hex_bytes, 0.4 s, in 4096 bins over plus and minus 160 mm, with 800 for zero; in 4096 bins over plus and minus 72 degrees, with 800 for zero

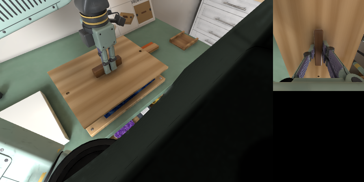R -101 309 321, 0 100 0, 66 0 -75, 22. Base. Head -41 56. Camera 418, 0 83 56, 100 0 0

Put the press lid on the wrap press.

80A805841800800800E94800800800800800
